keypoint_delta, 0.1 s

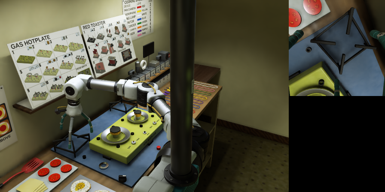R -380 805 1173, -13 99 8, 2 -8 100, 175, tips 0 -94 199, 81 47 199, -81 47 199. Base. Camera 914, 0 44 90, 100 1 0

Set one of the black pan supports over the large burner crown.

R505500503596510521411493477t500500500i500500500m500500500 B500500500
